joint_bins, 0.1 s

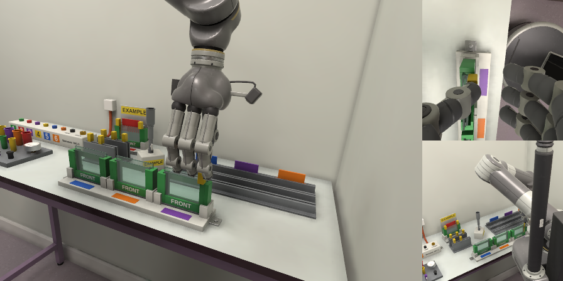R joints -56 54 -76 125 38 72 88, 457 -42 146, -10 -3 -99, -95 -30 11, 25, tips 0 -27 178, 30 21 178, 0 21 178, -30 21 178. Torso joints 819. Camera 121 -325 328, 76 58 -30, 62 -78 7

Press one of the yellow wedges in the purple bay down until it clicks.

116 122 129 128 123 122 117 51 128 132 127 128 128 128 128 128 128 128 128 128 128
